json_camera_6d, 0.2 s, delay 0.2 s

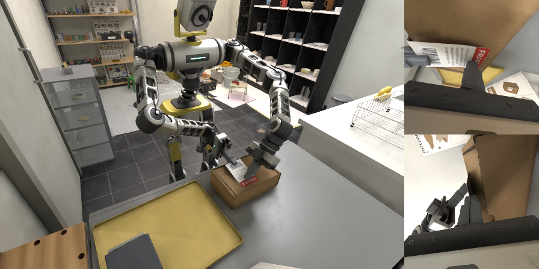R 126 114 815, 50 65 -57, -12 71 70, 0. L 170 155 753, -50 83 24, 51 50 -70, 0. Base. Camera 1451, 2 -82 -57
{"right": {"position": [0.126, 0.114, 0.815], "rotation": [-0.860, 0.275, -0.430, -0.123, 0.706, 0.698], "gripper": 0.000}, "left": {"position": [0.170, 0.155, 0.753], "rotation": [0.705, 0.228, 0.672, 0.505, 0.503, -0.701], "gripper": 0.000}, "base": [0.000, 0.000, 0.000]}

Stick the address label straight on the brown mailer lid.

{"right": {"position": [0.127, 0.114, 0.815], "rotation": [-0.860, 0.275, -0.430, -0.124, 0.705, 0.698], "gripper": 0.015}, "left": {"position": [0.170, 0.163, 0.759], "rotation": [0.704, 0.229, 0.672, 0.507, 0.500, -0.702], "gripper": 0.000}, "base": [0.000, 0.000, 0.000]}
